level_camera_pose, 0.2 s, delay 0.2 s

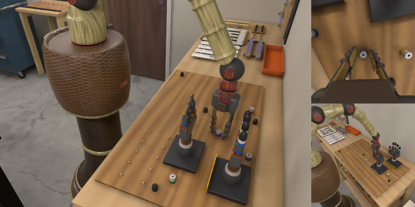R 255 657 721, 0 100 0, -85 0 52, 36. Base. Camera 693, 0 58 81, 100 0 0
R564664430500600500415500552036 B500500500

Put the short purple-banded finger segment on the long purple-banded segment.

R564665430500600500415500552017
